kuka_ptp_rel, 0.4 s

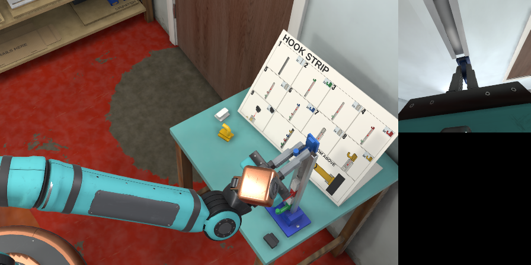R joints 52 7 113 148 58 -151, 632 -570 366, 86 -37 36, 39 92 1, 10. Camera 84 -691 1243, 45 31 -84, 57 -82 0

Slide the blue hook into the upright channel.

PTP_REL {A1 0.19, A2 0.35, A3 0.59, A4 0.12, A5 0.88, A6 -0.42}
GRIP(0.0)
